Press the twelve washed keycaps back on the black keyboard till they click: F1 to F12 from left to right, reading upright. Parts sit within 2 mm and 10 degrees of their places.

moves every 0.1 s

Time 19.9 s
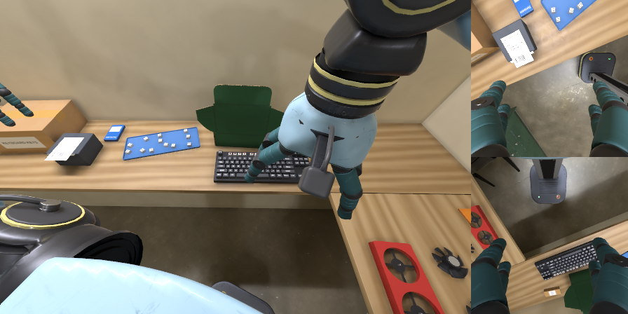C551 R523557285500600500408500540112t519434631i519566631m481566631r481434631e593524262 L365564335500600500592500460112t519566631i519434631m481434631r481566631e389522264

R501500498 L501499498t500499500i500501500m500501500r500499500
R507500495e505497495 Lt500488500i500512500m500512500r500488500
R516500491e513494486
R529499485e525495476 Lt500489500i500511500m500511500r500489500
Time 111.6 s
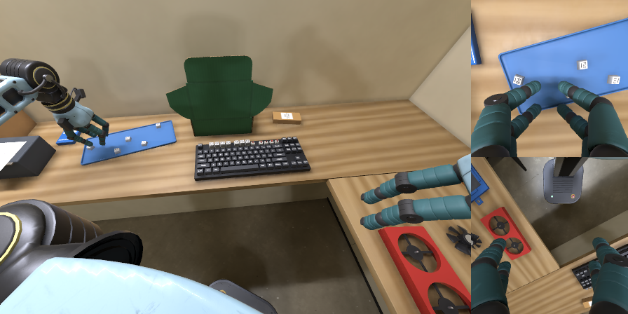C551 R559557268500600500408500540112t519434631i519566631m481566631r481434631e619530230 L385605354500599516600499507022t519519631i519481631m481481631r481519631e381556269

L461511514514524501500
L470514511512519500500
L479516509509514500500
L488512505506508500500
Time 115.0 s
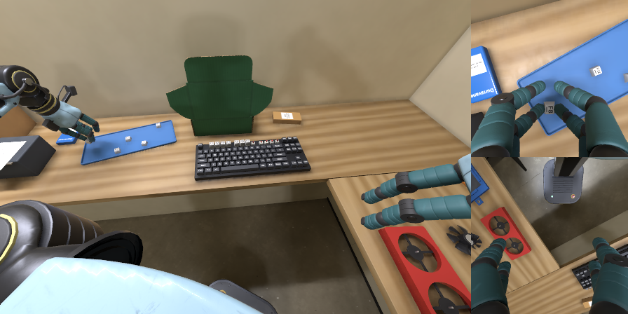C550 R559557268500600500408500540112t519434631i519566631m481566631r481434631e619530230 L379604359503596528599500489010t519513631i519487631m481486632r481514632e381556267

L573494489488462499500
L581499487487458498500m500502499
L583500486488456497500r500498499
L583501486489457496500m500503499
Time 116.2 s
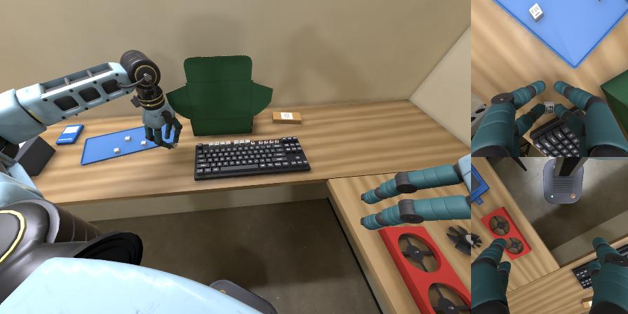C551 R559557268500600500408500540112t519434631i519566631m481566631r481434631e619530229 L448604351499600501547500588010t519513631i519487631m481486631r481514631e393553298

L568499496500473500500m500503498r500496499
L567499497500475501500
L565499499501477503500
L564499500501479504500
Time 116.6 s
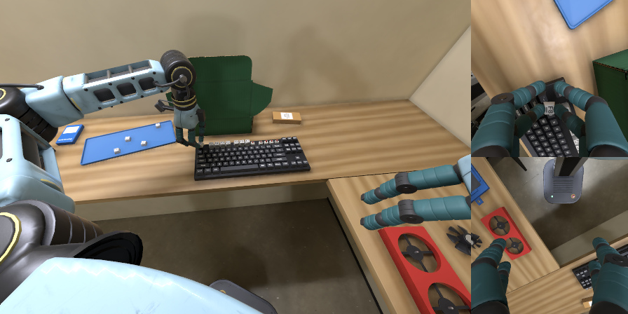C551 R559557268500600500408500540112t519434631i519566631m481566631r481434631e619530229 L469604351497600500521500598010t519513631i519487631m481486631r481514631e405552311

L561498502501481505500
L560498504501483506500
L557498506501485508500m500503499
L556498508501487510500
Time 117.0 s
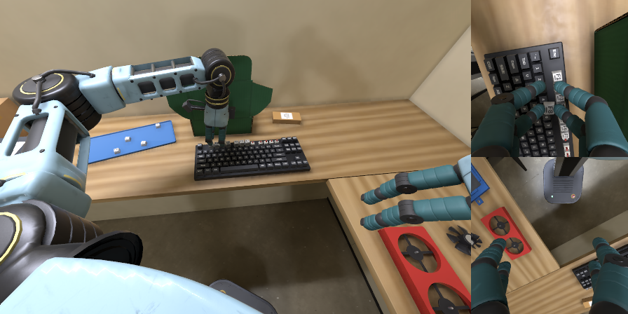C551 R559557268500600500408500540112t519434631i519566631m481566631r481434631e619530229 L487603352491600499502501600010t519513631i519487631m481486631r481514631e422551321

L554499509501488511500
L551500511501490512500
L545502512501492512500
L538504511500495512500m500503500
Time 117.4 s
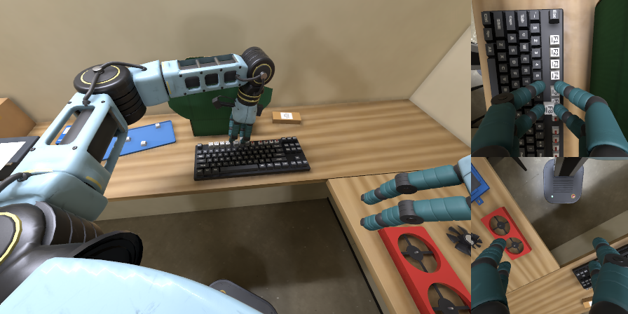C551 R559557268500600500408500540112t519434631i519566631m481566631r481434631e618530229 L502603356478598497490501600010t519513631i519487631m481486631r481514631e444550326

L529505509500497510500
L521505507500498507500
L512504504m500504499
L505502502501500502500
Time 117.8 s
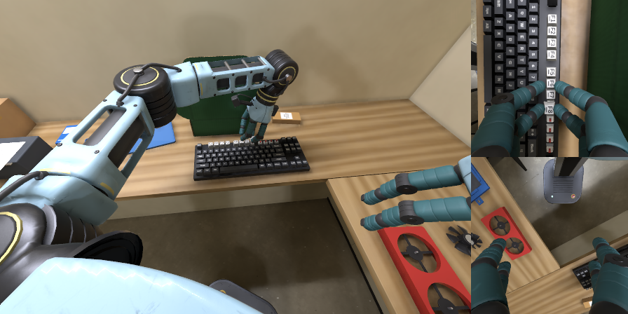C551 R559557268500600500408500540112t519434631i519566631m481566631r481434631e618530229 L510605359469595495487501599010t519513631i519487631m481486632r481513631e458550326

hold
L499500500
hold
hold
L498502499
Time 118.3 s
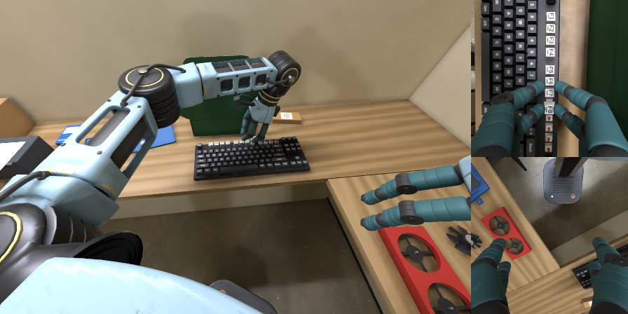C551 R559557268500600500408500540112t519434631i519566631m481566631r481434631e618530229 L510605359469595496487500599010t519513631i519487631m481486631r481513631e459551326

L496505499500500499500m500504498
L496508499r500496498
L497509499
L498509499
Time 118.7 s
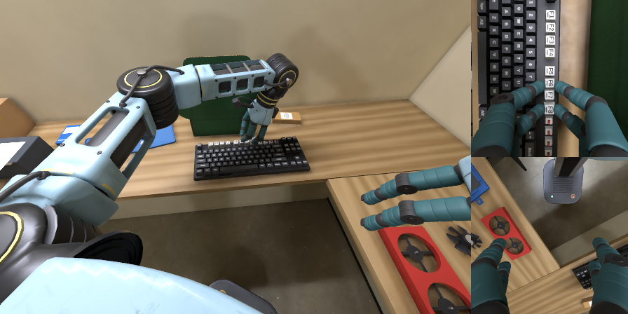C551 R559557268500600500408500540112t519434631i519566631m481566631r481434631e618530229 L510607359469595496487500599010t519513631i519487631m481486631r481513631e458551326

L499507499t500503500i500496500m500501499r500500499
L499505499m500500499
Lr500501499
Lm500500499
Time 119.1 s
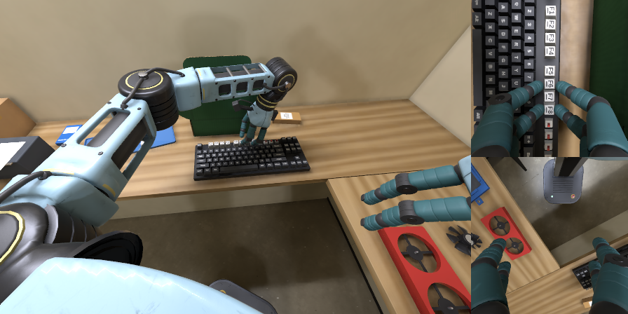C551 R559557268500600500408500540112t519434631i519566631m481566631r481434631e618530229 L510609359469595496487500599016t519516631i519484632m481486630r481514630e458552326

Lr500501500
L499494499m500499500r500501500
L499489499r500502501
L499488499m500499501
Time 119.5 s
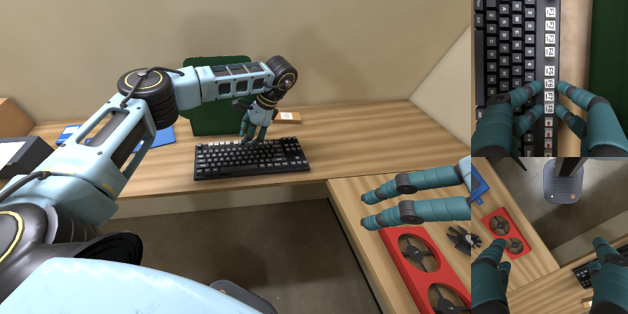C551 R559557268500600500408500540112t519434631i519566631m481566631r481434631e618530229 L510608359469595496487500599017t519516631i519483632m481485630r481515630e458552326

L499490499t500495500i500506500m500503501r500497501
hold
L499498499t500495500i500506499m500504500r500496500
Lt500498500i500502499m500502500
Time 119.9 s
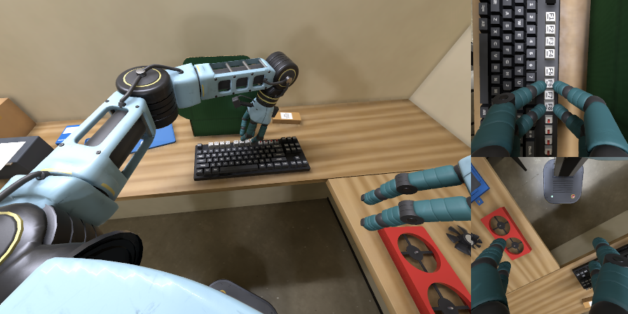C551 R559557268500600500408500540112t519434631i519566631m481566631r481434631e618530229 L509606359469595496487500599007t519511631i519489631m481488631r481513631e458551326

L499502499t500496498i500506497m500505498r500495498
L499504499t500498500i500501500m500502500r500497500
L498506499t500497499i500504499m500504499r500496499
L498508499t500496498i500507497m500507497r500493497
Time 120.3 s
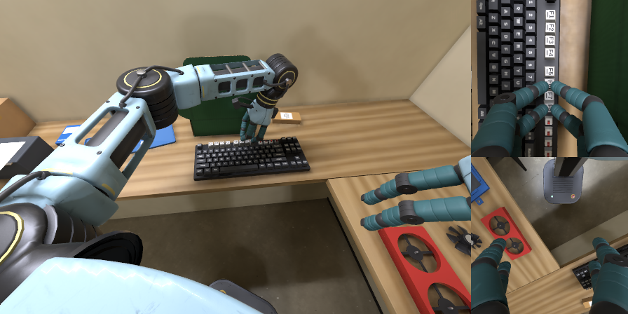C551 R559557268500600500408500540112t519434631i519566631m481566631r481434631e618530229 L509607359469595496487500599000t519508630i519492630m481491630r481509630e458551326

L497508499t500501501i500498501m500499501r500501501
L497508499t500502501i500498501m500499501r500501501
L497508499m500497502r500503502
Li500499501r500503502
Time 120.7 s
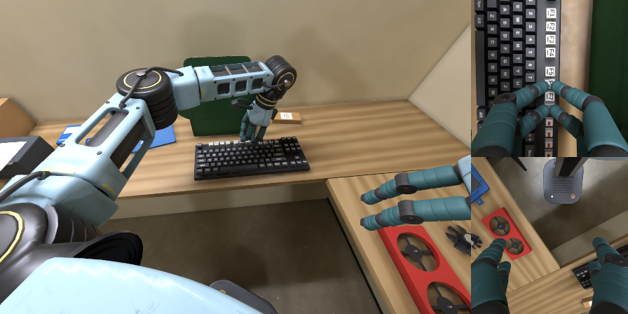C550 R559557268500600500408500540112t519434631i519566631m481566631r481434631e618530230 L509608360470595496487500599002t519510631i519491630m481493629r481508629e458552327

Lm500496503r500503503
Lr500504503
Lm500495503
L497508500m500495503
Lm500494503r500505503
L497507500t500506500i500494500m500487503r500512503
L497499499t500509500i500490500m500481503r500518503
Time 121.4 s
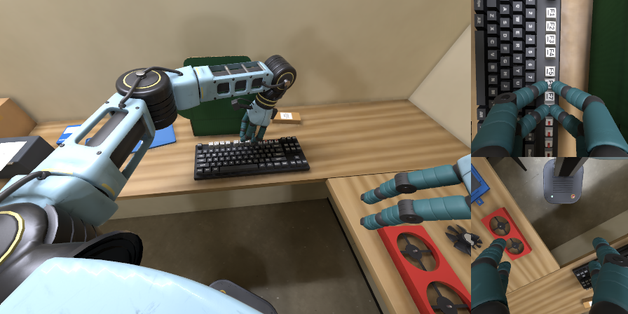C550 R559557269500600500408500540112t519434631i519566631m481566631r481434631e618530230 L509608360471596497487500599003t519510631i519491631m481493630r481507630e457552327

L495490499m500479503r500520503
L486486497500500498500t500505500r500521503
L474484493501499494500m500497499r500506500e460491502
L454489488501499489500m500503499r500496499e433493500
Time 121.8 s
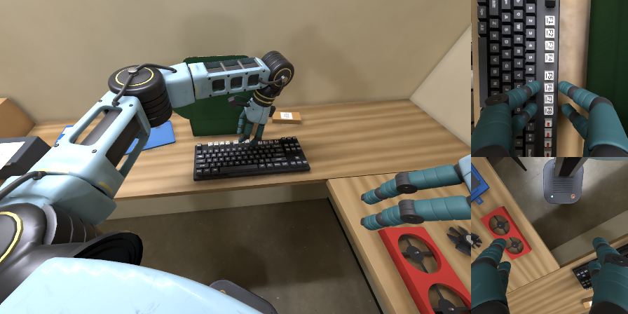C551 R559557268500600500408500540112t519434631i519566631m481566631r481434631e618530229 L507606359471596496487500599021t519519631i519481631m481474633r481526633e453550326

L436495484501498485500m500506499
L421499482501498483500m500505499r500494499
L412501482501497483500
L408501482501496485500
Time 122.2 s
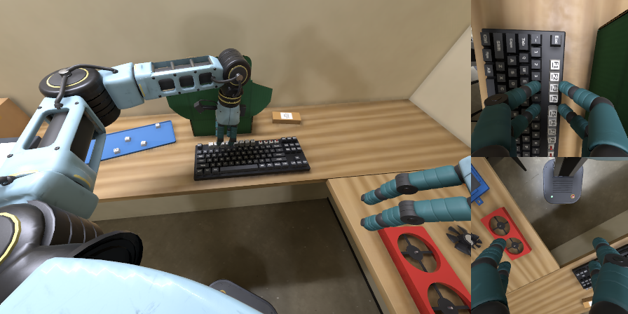C551 R559557268500600500408500540112t519434631i519566631m481566631r481434631e618530229 L490604355485599499486499599022t519519631i519481631m481479631r481520632e424550322

L407501483501495488500
L406501485501494492500
L406501488500494495500
L406500491500493499500
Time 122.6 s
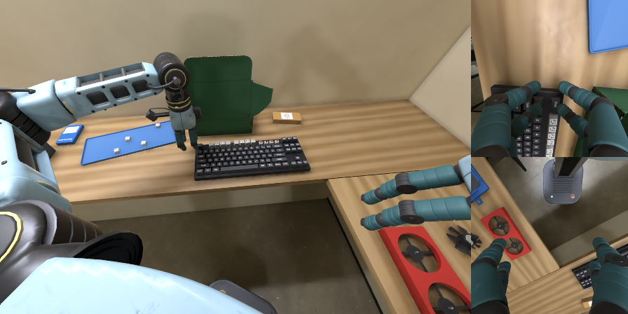C551 R559557268500600500408500540112t519434631i519566631m481566631r481434631e619530229 L459605350499600500480499598022t519519631i519481631m481480631r481519631e398553304

L407500493499492502500
L407499496498491506500
L407498498497491509500
L407498501496490512500
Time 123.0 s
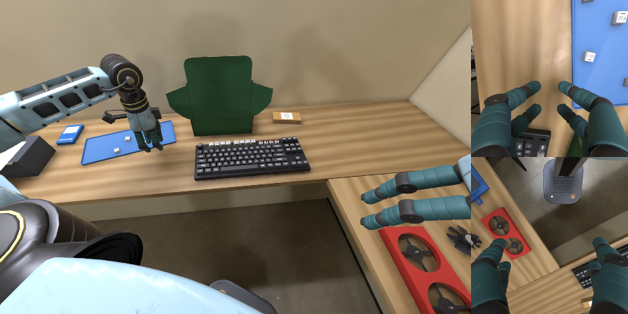C551 R559557268500600500408500540112t519434631i519566631m481566631r481434631e619530229 L435605349498600500473500596022t519519631i519481631m481480631r481519631e387554288

L409498503495490515500
L415502505494490517500
L425508505494491517500
L441515505494493515500
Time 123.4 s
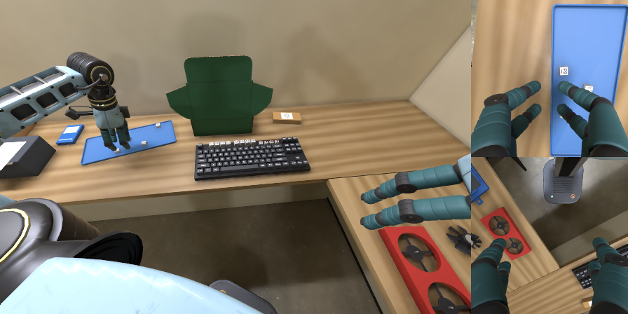C551 R559557268500600500408500540112t519434631i519566631m481566631r481434631e619530230 L405605350483598492462501593022t519519631i519481631m481480631r481519631e385553283

L456519504496494513500
L473516502
L486510500499498506500
hold
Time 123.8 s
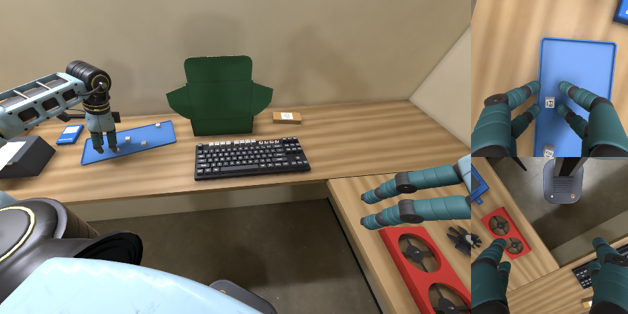C551 R559557268500600500408500540112t519434631i519566631m481566631r481434631e619530229 L394610350473595487457500590022t519519631i519481631m481481631r481519631e386554284

hold
hold
L500499499500500500500
hold
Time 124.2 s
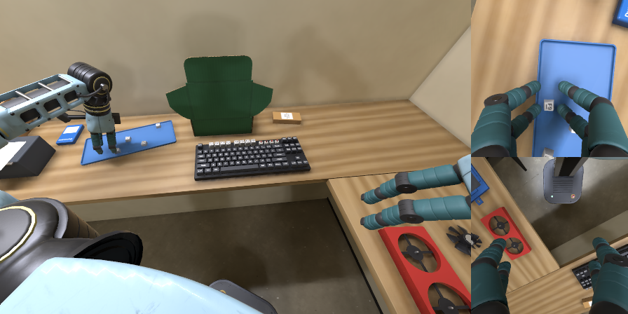C551 R559557268500600500408500540112t519434631i519566631m481566631r481434631e619530229 L393611350472595487457500590022t519519631i519481631m481481631r481519631e386554285

hold
L501504499i500501500m500501500r500498500
L501508499t500496499i500506498m500506498r500493498
L501510500t500499500i500501500m500501500r500499500
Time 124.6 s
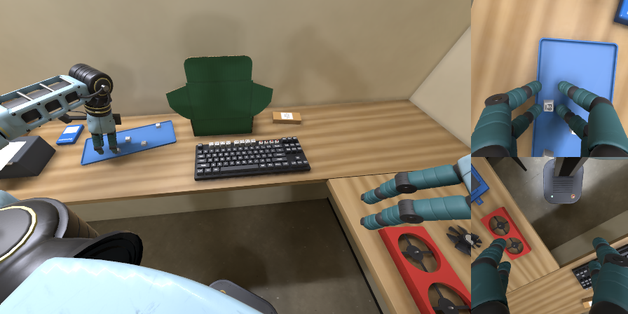C551 R559557268500600500408500540112t519434631i519566631m481566631r481434631e619530229 L393612351472595487457500590018t519518631i519483630m481483630r481516631e386554285

L500508501t500497499i500505498m500505498r500495498
L499506502t500501500i500499500m500499500r500501500
L499504502t500496501i500503501m500503501r500498501
L499503501t500499500i500502500m500502500r500498500
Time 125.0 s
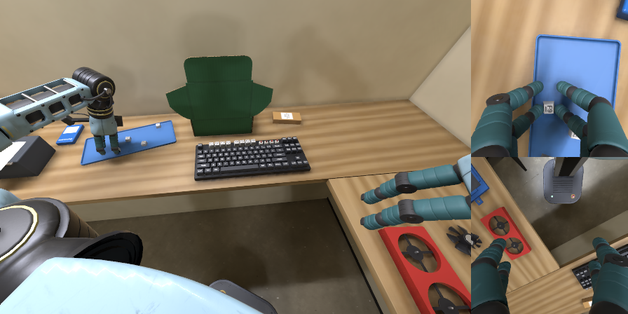C551 R559557268500600500408500540112t519434631i519566631m481566631r481434631e619530229 L393614352472595487457500590015t519516631i519485631m481484631r481515631e386554286

Lt500497501i500502501m500502501r500498501
Lt500498499i500503499m500503499r500496499
Lt500496499i500505498m500506498r500494498
L500500499
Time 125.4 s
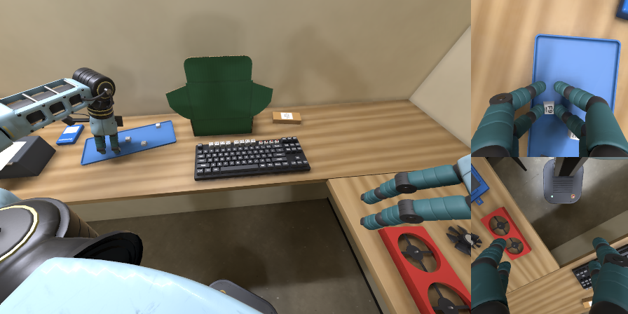C551 R559557268500600500408500540112t519434631i519566631m481566631r481434631e619530230 L393615352472595487457500590008t519512630i519489630m481486630r481513631e386554286

L500499499t500497499i500505499m500506498r500493498
L500495499
L500490499i500502500
L500482499t500503502i500495502m500501501r500501501
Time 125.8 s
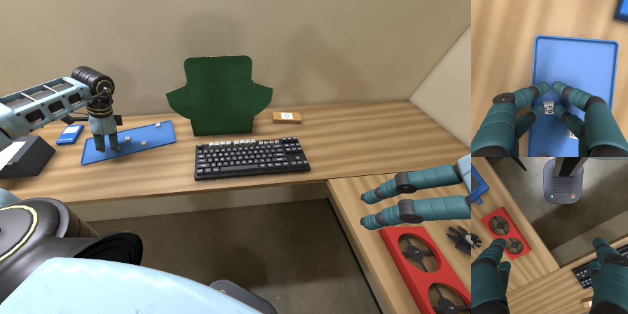C551 R559557268500600500408500540112t519434631i519566631m481566631r481434631e619530229 L393613352472595487457500590002t519510630i519492629m481486630r481513631e386554286

L502476498
L511471497501500498500t500502501
Re500500500 L523470495503501495500m500502500e499502497
L541477492504501490500
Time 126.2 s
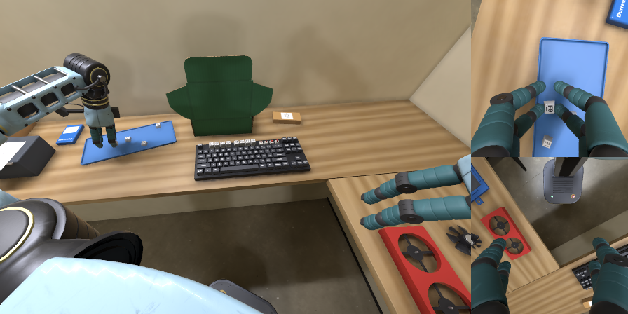C551 R559557268500600500408500540112t519434631i519566631m481566631r481434631e619530229 L396605351475596489458500591010t519513631i519487631m481486632r481515632e386553285

L557486490506502487500r500499499
L571495490506502485500m500502499
L581499490506502485500r500498499
L586501491505503486500m500502499r500498499
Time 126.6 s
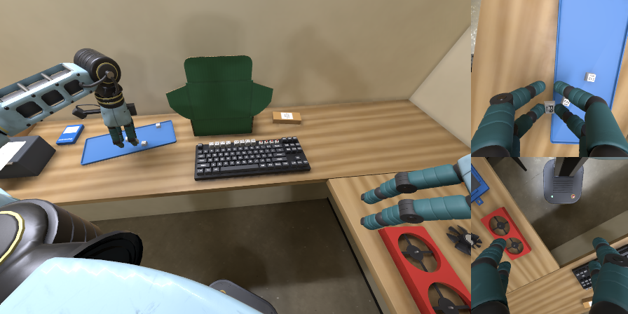C551 R559557268500600500408500540112t519434631i519566631m481566631r481434631e619530230 L417603350488599496460499592010t519513631i519487631m481486631r481515631e386554285

L589501493504504487500
L590501495503504489500r500497499
L590501497502505491500
Re500500500 L591500499501505494500m500502499e534496548
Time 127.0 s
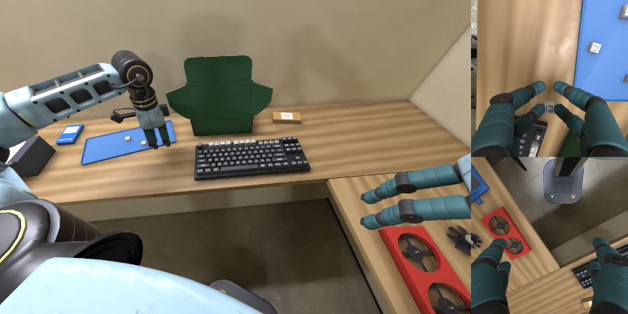C551 R559557268500600500408500540112t519434631i519566631m481566631r481434631e619530230 L441604349497600500463499593010t519513631i519487631m481486631r481514631e390553294

L591500501500506497500e543494553
L591499503500507500500m500503499r500497499
L591499505499507503500
L591499507498508506500
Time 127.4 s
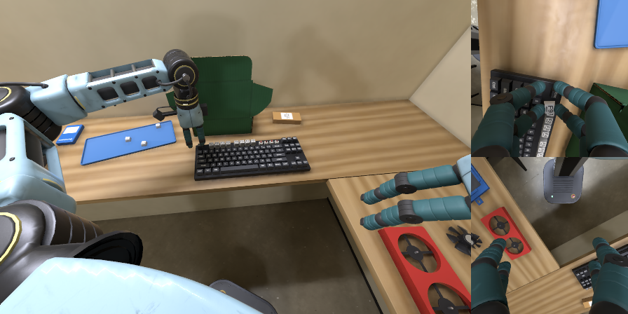C551 R559557268500600500408500540112t519434631i519566631m481566631r481434631e619530229 L471604351497600499470500595010t519513631i519487631m481486631r481514631e404552310

L592499509498508508500
L592498511498509511500r500496499
L591498512498509513500
L585500512498509515500
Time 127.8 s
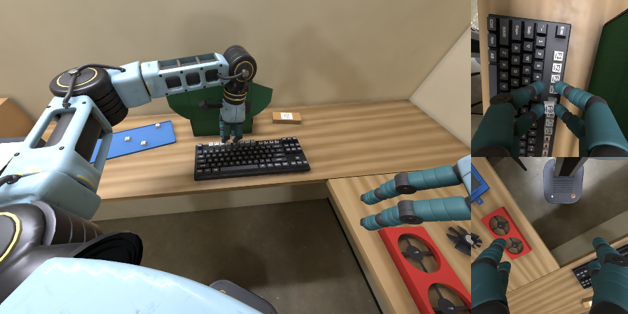C551 R559557268500600500408500540112t519434631i519566631m481566631r481434631e619530229 L494603355487599496478501597010t519513631i519487631m481486631r481514631e432550324

L576503512498508515500
L560506509499507513500
L544508506500505510500
L526506503
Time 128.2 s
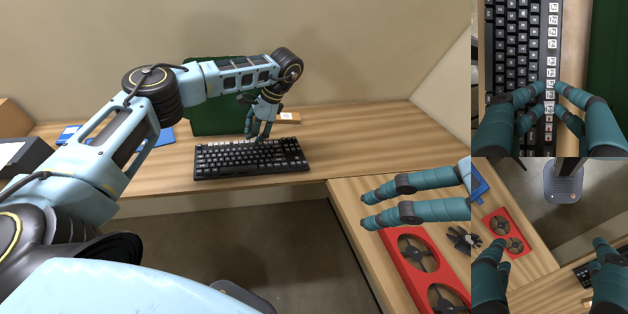C551 R559557268500600500408500540112t519434631i519566631m481566631r481434631e618529229 L513604359472596495485501599010t519513631i519487631m481486631r481514631e461550326

L513504501501502503500
Lm500504499r500496499
hold
hold
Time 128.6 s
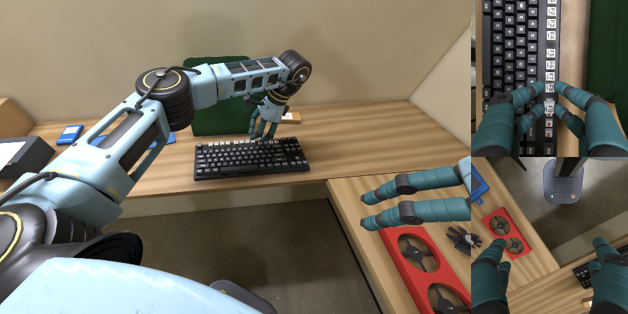C551 R559557268500600500408500540112t519434631i519566631m481566631r481434631e618530229 L517605360469595496487500599010t519513631i519487631m481486631r481514631e467551324

hold
L499502499501502499500
L498505500501504499500
L498508500
L498510500r500496498
